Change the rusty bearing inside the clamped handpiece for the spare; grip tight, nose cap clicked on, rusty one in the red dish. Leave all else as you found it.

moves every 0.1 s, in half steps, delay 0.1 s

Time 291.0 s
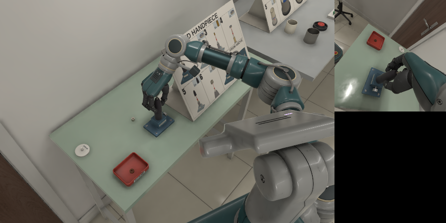C551 R486688412500600499420500440022t515528625i525565626m506566626r490541566l479539560e574647391

Rt502516494i498492497m500490496r500500497l501500498
R499500498500502500500t502519494i498490497m500488496l501500497
R499500498502532499500t502519494i498489497r500500497
R499500498502576499500r500500497l501500497
R501498497502600499500e579472491
R501500497501600502500t501521493m499489496r500500497l500500498e563454489
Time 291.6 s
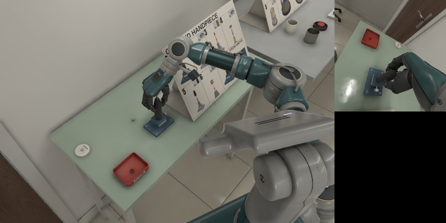C551 R486688412501600500409501459020t515529624i524564626m506564625r490540562l479539556e580646390

R500500496500592500500t502524492i498487496m499487495r500500497l500500498
R500500496500588500500t502526490i498486495m499486494l500501498
R500500496500584500500r499501498l500501498
R500500496502586499500m500486494e493458499
R500500496502588499500r500501498l500501499
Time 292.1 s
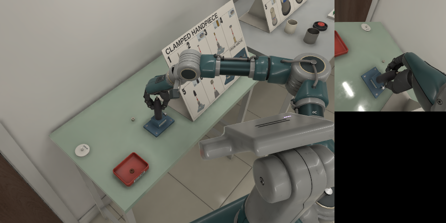C551 R486688412500600500407500537019t515530624i524564625m505564625r490540558l479540553e590635388

R500500494499592498500
R500500494499602498500e436478508
R498500496499612498500r499502499l500501499
R498498496501616497500
R498498496501618497500e392490500
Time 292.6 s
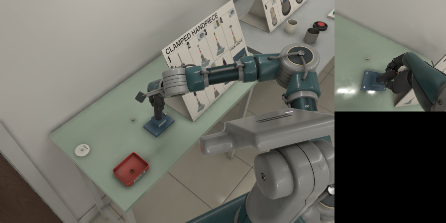C551 R486688412499600499466500594019t515530624i524564625m506564626r490542556l478541551e578628389

R498498496501618497500
R498498496501616497500e393498489
R498498496499590498500e416492486
R498498496499558498500e444480485
R500498496499538498500e461478486
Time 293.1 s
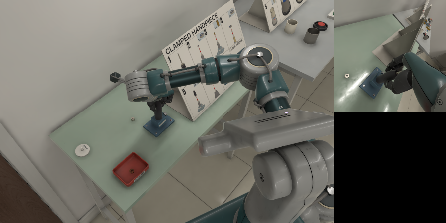C551 R486688412500600500557500582019t513530624i524563625m506564626r490543556l478542551e553627387

R500498496499532498500
R500498496500526500500t507526491
R502498495500518500500
R502498495500512500500
R500498496500510500500t509526491
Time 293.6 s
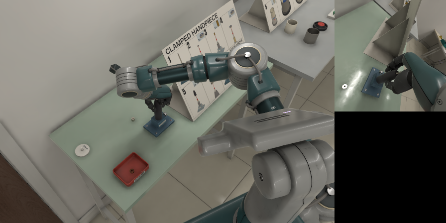C551 R486688412500600500576500565019t511530624i525563625m506565626r490543556l478542551e547625385

R500498496500510500500
R500498496500510500500
R500498496498510501500t510527490e488498497
R500498496498510501500
R500498496500512500500e487494495
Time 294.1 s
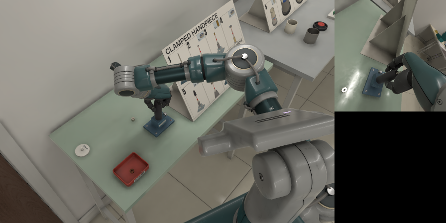C551 R486688412500600500581500558019t512530624i525563625m506565626r490543556l478542551e545625385

R500500496500512500500
R498498496500498500500
Rt512527490m499484493
R500498496
hold
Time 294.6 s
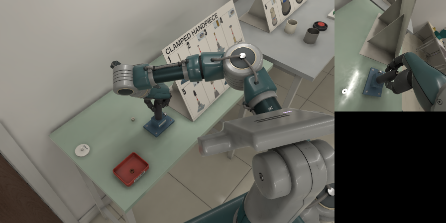C551 R486688412500600500583500556019t511530624i525562625m506565626r490543556l478542551e544624384

Rt513527490
Rt509520494i498491497m499489496
Rt503506499i499497499m500497499
Rt500499500i500501500m500501500
Rt500499500i500502500m500501500
Rt501499500i500502500m500502500
Rt501498500i500502500m500502500
Rt501494500i499506500m500505500r500499502l500499501
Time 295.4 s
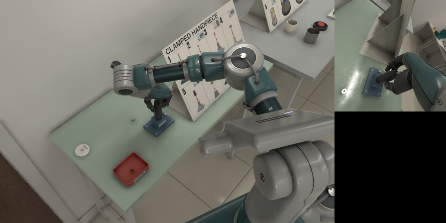C551 R486688412500600500583500555024t511527624i525566625m506567626r490543556l478542551e544624384

Rt502495500i499507500m500504499r500498504l500499504
Rt503497500i499504500r500499503l500499503
Rr500499506l501499505
R499496498
R499484498t501500500r500500504l500501503
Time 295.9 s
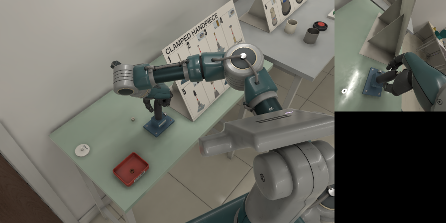C551 R486688412500600500583500556034t514522624i524572625m506572625r490541562l478540556e544624384

R499466498r500500502l500500502e500478494
R499440498r500500502e499458487
R499420498500498500500e502460488
R497414497500494500500r500499501l501500501e504464490
R496426500500490500500
